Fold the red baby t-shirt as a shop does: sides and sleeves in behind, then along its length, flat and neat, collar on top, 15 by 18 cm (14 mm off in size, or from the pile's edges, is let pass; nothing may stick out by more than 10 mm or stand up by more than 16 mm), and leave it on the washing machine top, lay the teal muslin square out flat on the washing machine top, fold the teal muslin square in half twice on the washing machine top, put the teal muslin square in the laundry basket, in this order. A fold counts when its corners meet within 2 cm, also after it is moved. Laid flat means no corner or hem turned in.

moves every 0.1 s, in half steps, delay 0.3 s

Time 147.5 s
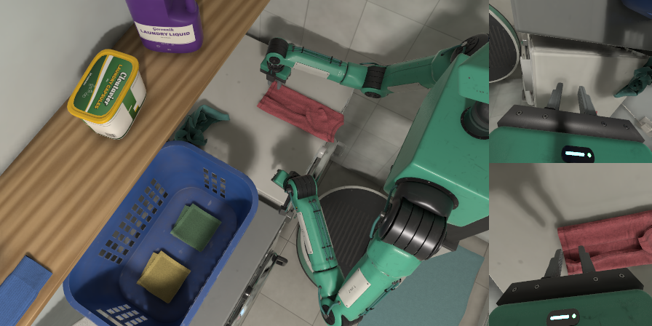C569 R525839462500600500586500449032e614798439 L528838359474589538422457546031e568803250

R502498498e487508469
Re483510460
hold
hold
R502498500
hold
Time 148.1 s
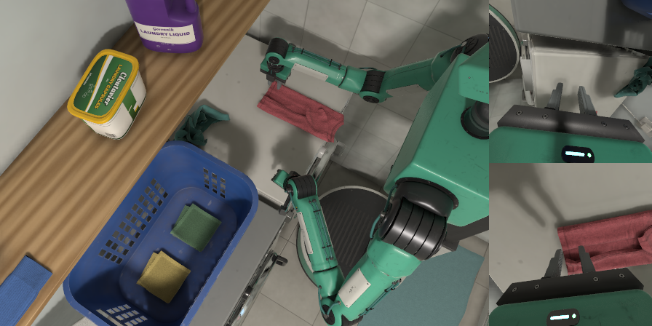C569 R525839461500600500586500449032e612800433 L528838359474589538422457546031e568803250

hold
hold
R502498500 L501496510498500500500
L502494522498500498500
R504498502 L501492530498500496500
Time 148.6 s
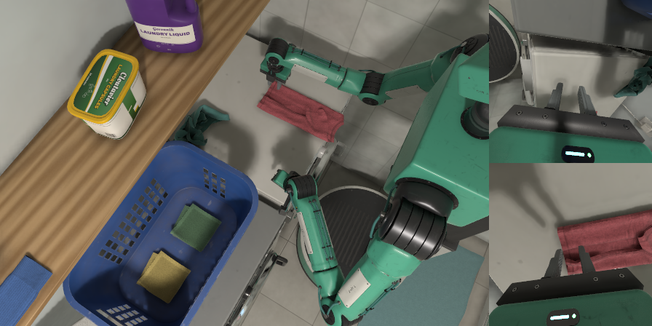C569 R525839461500600500586500449032e612800433 L528838359474589538422457546031e568803250

R504500504 L499494534496500496500
R504500504 L499494536496500496500
R504498502 L499492540496500496500
R504498502 L501492542497500494500
R504500502 L498492544497500494500
